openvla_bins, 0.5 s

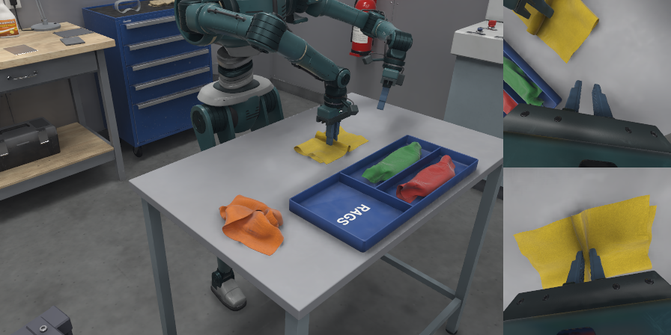R 254 -87 1454, 1 87 49, -75 34 -57, 12. L 426 -204 1511, -21 93 29, 28 -23 93, 21. Base. Camera 665, -2 -87 -49

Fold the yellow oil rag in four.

128 110 118 128 127 130 16 128 128 128 128 128 128 49 128 128 128
